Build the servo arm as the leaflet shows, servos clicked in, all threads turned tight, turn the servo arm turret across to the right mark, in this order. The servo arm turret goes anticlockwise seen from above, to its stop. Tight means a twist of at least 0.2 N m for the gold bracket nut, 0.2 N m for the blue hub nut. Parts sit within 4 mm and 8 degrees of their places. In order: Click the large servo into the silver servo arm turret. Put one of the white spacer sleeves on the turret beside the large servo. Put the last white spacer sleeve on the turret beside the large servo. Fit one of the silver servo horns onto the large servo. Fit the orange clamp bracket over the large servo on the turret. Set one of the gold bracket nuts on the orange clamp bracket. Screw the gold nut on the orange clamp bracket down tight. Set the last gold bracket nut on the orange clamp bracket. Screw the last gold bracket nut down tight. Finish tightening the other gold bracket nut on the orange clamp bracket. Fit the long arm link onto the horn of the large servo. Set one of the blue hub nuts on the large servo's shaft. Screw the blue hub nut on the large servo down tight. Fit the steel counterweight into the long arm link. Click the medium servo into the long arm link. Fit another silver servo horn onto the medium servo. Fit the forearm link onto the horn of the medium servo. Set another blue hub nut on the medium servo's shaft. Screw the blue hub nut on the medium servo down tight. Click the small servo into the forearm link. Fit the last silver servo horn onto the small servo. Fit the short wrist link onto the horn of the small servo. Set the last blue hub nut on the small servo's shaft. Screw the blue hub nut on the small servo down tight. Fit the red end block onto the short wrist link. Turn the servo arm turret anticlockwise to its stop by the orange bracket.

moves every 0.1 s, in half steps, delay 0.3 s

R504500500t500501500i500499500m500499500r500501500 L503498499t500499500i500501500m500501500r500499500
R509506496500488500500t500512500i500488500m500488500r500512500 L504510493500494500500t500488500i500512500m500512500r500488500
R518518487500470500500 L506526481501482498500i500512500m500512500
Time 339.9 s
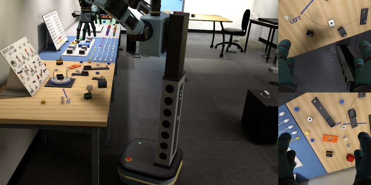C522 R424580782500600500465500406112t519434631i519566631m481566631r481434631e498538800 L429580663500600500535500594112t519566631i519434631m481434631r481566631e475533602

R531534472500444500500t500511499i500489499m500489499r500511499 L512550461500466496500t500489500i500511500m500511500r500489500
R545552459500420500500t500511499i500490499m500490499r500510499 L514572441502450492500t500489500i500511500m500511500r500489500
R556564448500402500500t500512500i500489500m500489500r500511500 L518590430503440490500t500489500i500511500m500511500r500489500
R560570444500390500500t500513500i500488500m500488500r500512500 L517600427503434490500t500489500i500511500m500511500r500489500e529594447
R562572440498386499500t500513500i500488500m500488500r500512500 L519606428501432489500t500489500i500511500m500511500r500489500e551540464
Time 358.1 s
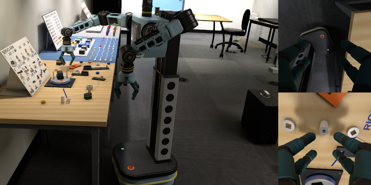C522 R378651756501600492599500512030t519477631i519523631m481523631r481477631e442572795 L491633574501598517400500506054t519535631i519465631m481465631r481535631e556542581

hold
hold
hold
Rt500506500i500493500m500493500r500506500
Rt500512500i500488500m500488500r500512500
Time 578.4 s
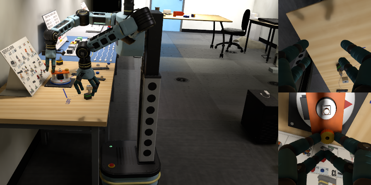C522 R365643691493600497533499406018t518488628i519521631m481505630r481495630e408567756 L442633582504598517403500524054t519535631i519465631m481465631r481535631e507542577

R499500506501508503500i499457475
R498500508501516503500i499457475
R500498509501520503500i498457475
R500500509502516501500i498457475
Ri498457475
R499500506i498457475
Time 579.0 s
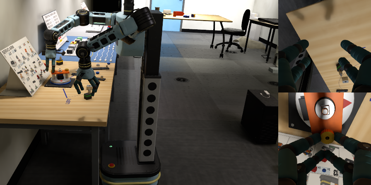C522 R365643691492600497528500404018t518488628i519521631m481505630r481495630e408567756 L442633582504598517403500524054t519535631i519465631m481465631r481535631e507542577

Ri498457475
Ri498457476
Ri498457476
R499500511i498457476
R498500517i498457475
R496500520i498457475
R496500525i498457475
R496500525i498456474
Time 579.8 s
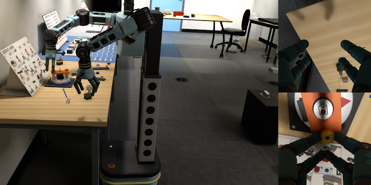C522 R365643691492600498524500403018t518488628i519522631m481505630r481495630e408567756 L442633582504598517403500524054t519535631i519465631m481465631r481535631e507542577

R494500524i498455474
Rt500516491i500453472
hold
R497502514502502501500
R497502510502506501500
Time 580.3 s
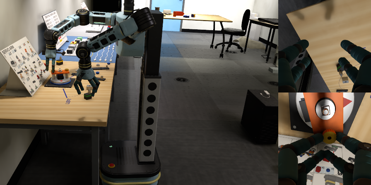C522 R365643692492600497523499403018t519491627i519525632m481505630r481495630e408567758 L442633581504598517403500524054t519535631i519465631m481465631r481535631e507542577

R499502506502510501500
R500502504502512501500
R500502504502514501500
R500502504502514501500
hold
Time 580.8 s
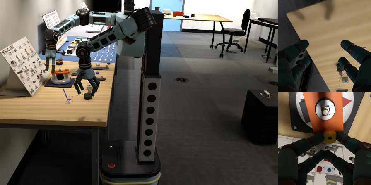C522 R365643693492600497521499402018t518492626i519525632m481505630r481495630e408567758 L442633582504598517403500524054t519535631i519465631m481465631r481535631e507542577

Rt500517491i500455473
R496502507
hold
hold
R496502507501508503500
